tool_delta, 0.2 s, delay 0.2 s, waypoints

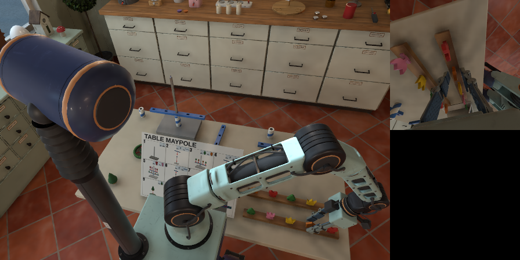R 367 1018 446, -39 91 11, -28 0 -96, 34. Base. Camera 1065, -6 72 69, 100 8 0

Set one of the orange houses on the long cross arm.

R499500499500499500466 B500500500
